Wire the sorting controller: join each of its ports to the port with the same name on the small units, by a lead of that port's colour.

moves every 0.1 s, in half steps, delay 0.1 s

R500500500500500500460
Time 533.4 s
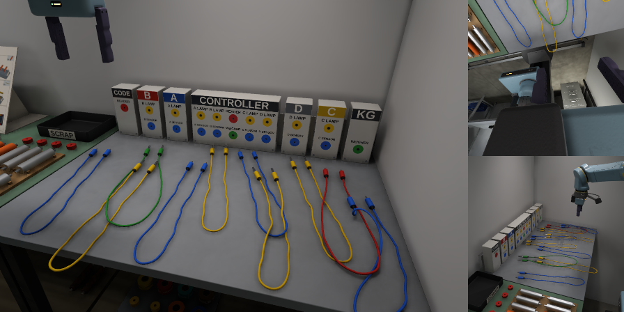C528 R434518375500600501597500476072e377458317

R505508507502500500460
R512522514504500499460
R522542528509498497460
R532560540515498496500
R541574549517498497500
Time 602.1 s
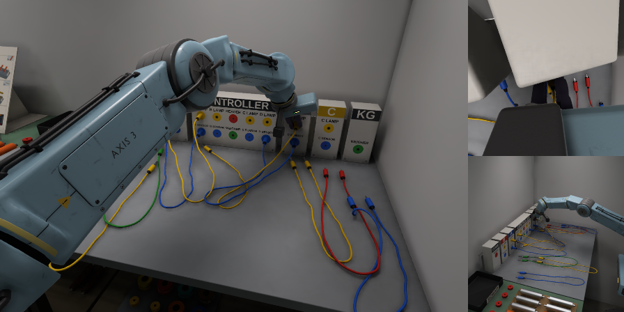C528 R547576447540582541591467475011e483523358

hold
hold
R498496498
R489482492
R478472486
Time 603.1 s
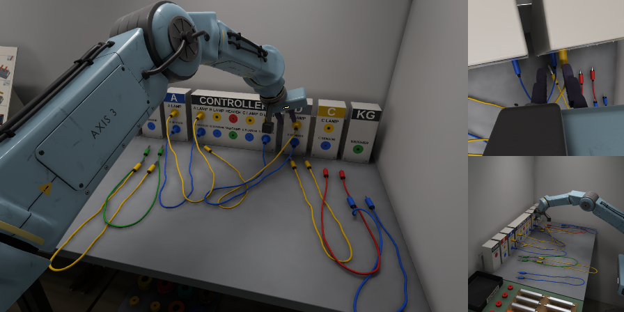C528 R537572444536582544593470479026e477510355

R398524502501474516500
R388524502501474518500
R388524502501474518500
R388524502501472518500
R389524500501472518500
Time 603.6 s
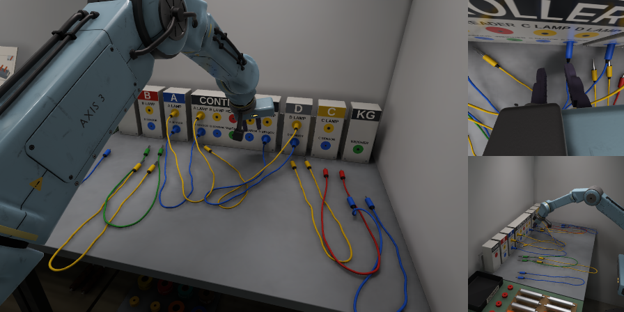C528 R510578445513586550599484501026e474501351

R394524501499474516500
R407520501500478514500
R429516501500484512500
R458510499501490508500
R480504499
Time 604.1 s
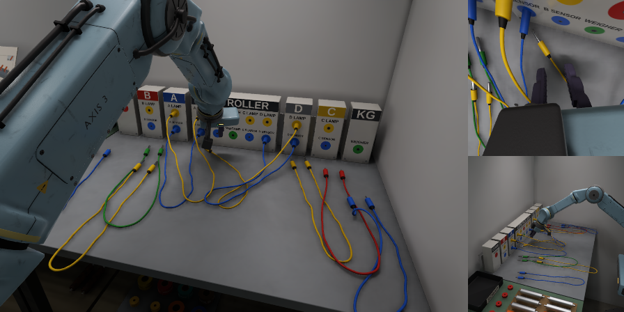C528 R484583445490586551597498522026e475499349

R496500499500498502500
hold
hold
R499514508500504500500
R497528518500506500503
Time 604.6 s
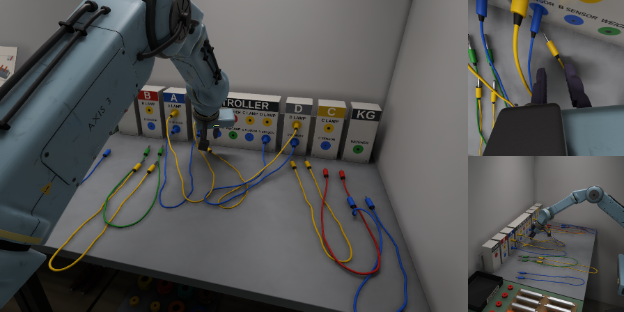C528 R482584444487585550597500525026e476499349

R496544528498508500500
R495550532498510502500
R493546529498508502500
R497534522500506500500
R498522514
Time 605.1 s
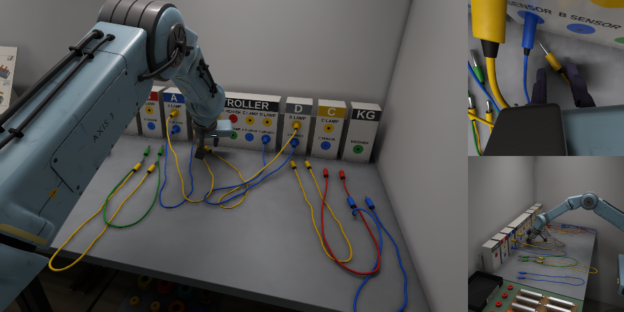C528 R480594451490586550598501518029e473510356

R498518510
R499512506
hold
R500500500500500500490
R500500500500500500471
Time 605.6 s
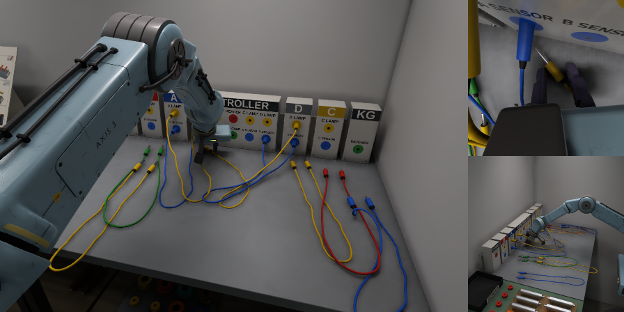C528 R480598453491586550599501516029e472514359

hold
hold
hold
hold
hold
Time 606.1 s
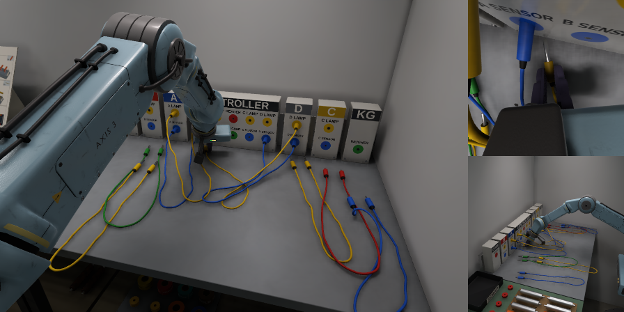C528 R480598454491586550599501516012e472514359

hold
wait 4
R499486492
R503468482
R505444468
R509430459
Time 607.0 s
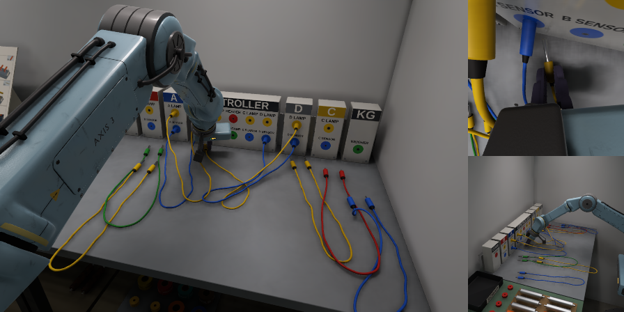C528 R480594451491586550599501516011e472507355

R515430460
R526442466
R536464475500508500500
R551478484500520500500
R573486487498526502500
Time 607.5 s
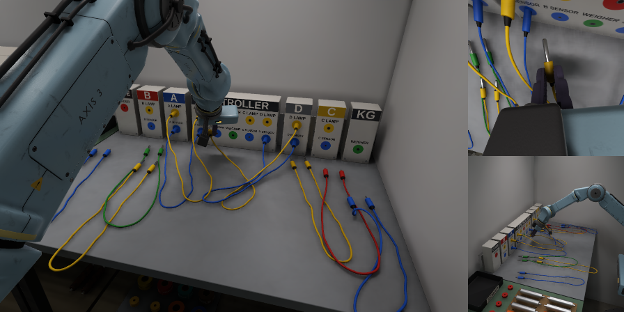C528 R486579442493586551599500514011e474496347

R594490485498528502500
R602492484500530500500
R596490485500530498500
R577492490498526500500e503510507
R558496495498522500500e498512510
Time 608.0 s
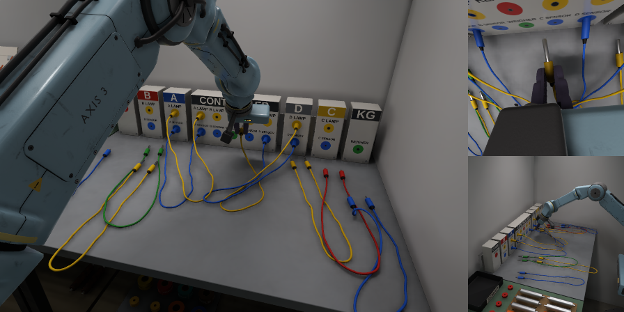C528 R509576439505586550599501488011e478496346

R542496505500514500500e505516509
R539496510e511522510
R532500517500502500500e512528512
R523500520
R512500514
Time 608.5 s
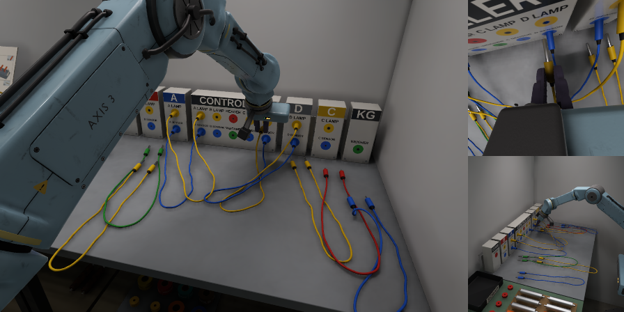C528 R522575441511587549597501476011e481503349

hold
hold
hold
R500500502498500500500
R501500504494502501500
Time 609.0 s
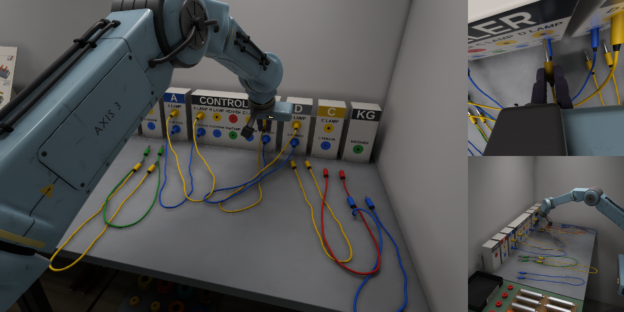C528 R523575442511587549597501476011e481504350

R503500509494502501500
R502500511
R502500511
R502500511
R504502515
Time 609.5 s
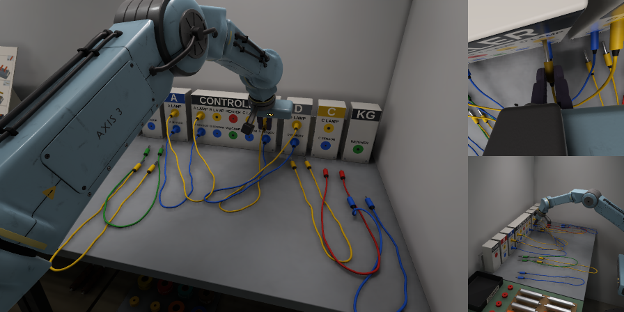C528 R524575444511588546597501475011e481507352

R504504513
R504500511
R504500511
R504500515500500500500
R504502515
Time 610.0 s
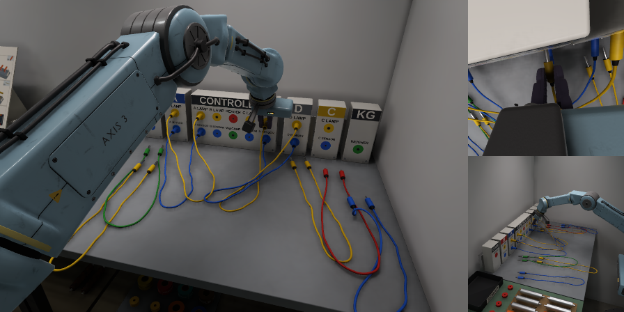C528 R525575447511588546597501475011e481511354

R504502515
R506502515
R505502519
R507502521
R507502521
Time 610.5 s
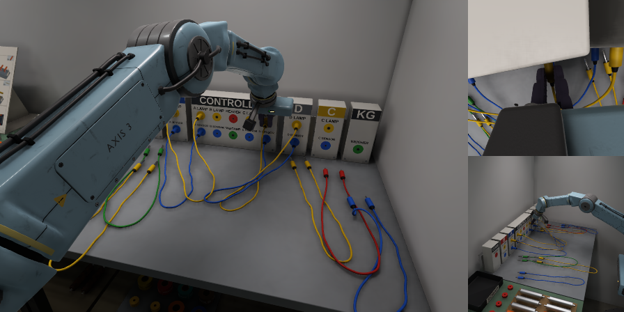C528 R525575449510589545597501475011e482516356

R507502521
R507502521
R502502502500500500500
R502502502502500498500
hold
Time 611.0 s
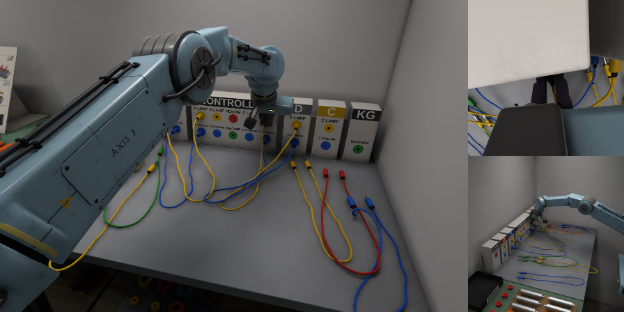C528 R526575451510589544597501475011e483519357

hold
hold
hold
R500500500
hold
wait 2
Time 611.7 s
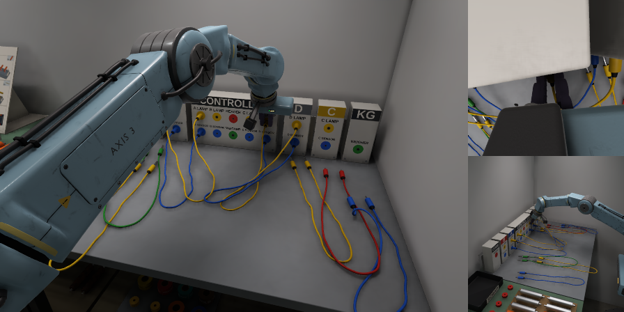C528 R526575451511589545597501475011e482518357

R500500500500500500510
R500500500500500500509
hold
hold
hold
R499492496
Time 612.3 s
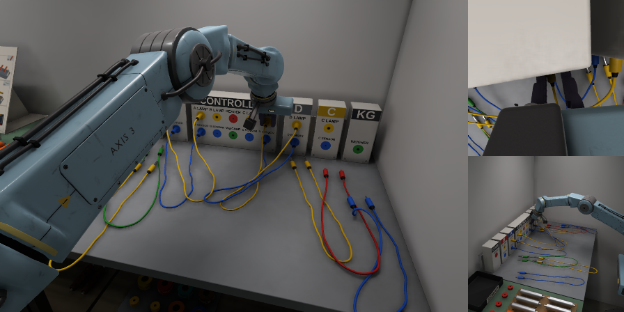C528 R525575451511589545597501475021e482518357

R494478489502500500500
R477470482502498500500
R457474479502496500500
R432486481502494498500
R414498482500492498500
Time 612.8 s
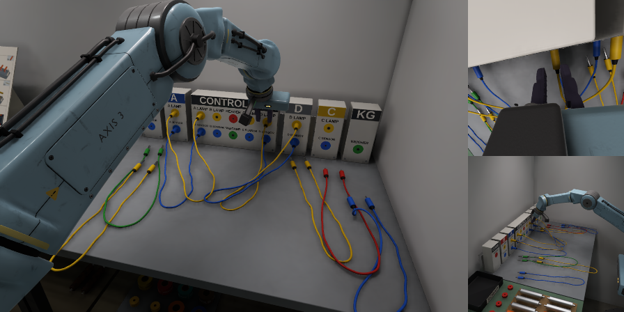C528 R521570447510588546597501477021e479508353

R401506484500490500500
R399508486502488500500
R397506485502488500500
R399506486502490500500
R399506486502490500500
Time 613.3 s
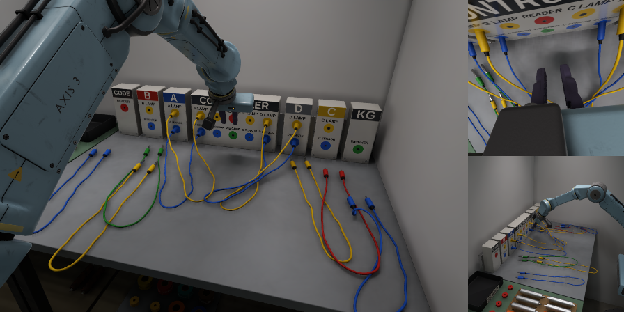C528 R495571443506587549599501486021e466494348

R401506484500490500500
R399508486500488500500
R397508485502488498500
R399506486502490498500
R397506485502490500500
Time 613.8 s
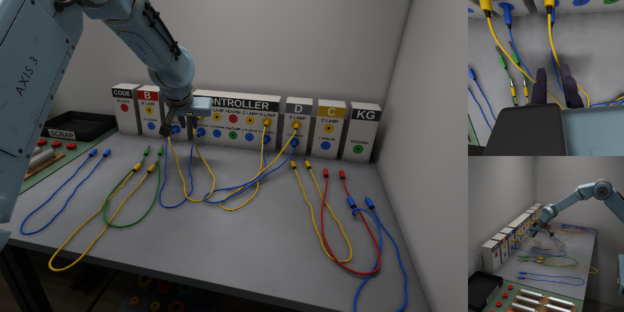C528 R467573438501586550600501496021e453486344

R401508486502488500500
R405508489502486500500
R417520497502490500500
R434538508500494500500
R461542518
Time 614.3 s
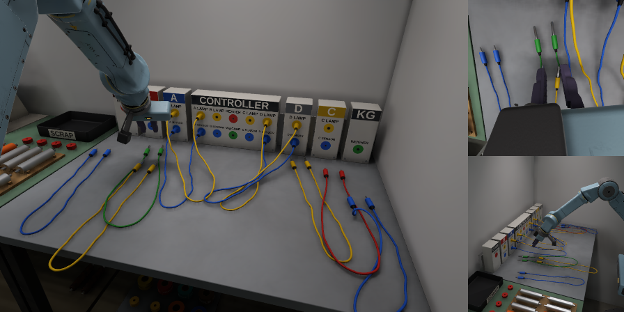C528 R439577435496585552600500507021e439486344

R483536520
R496522512
hold
hold
R500500500
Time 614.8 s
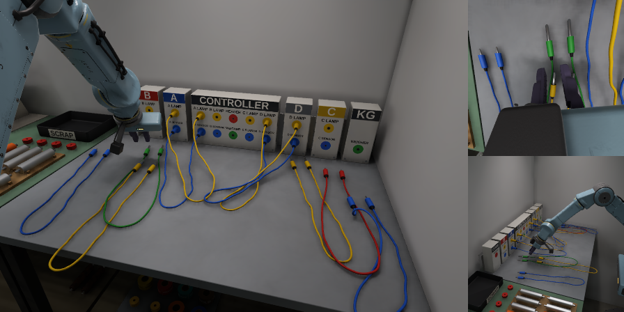C528 R435584438496586552600500507021e438490348

hold
R499508506
R500522514500502500500
R500538522
R499550530498504500500
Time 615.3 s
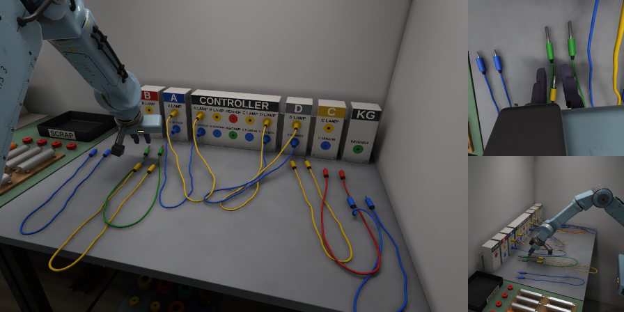C528 R435587440496586552600500507021e437492349

R499550530
R497538522
R500526514
R500522512
R500516510
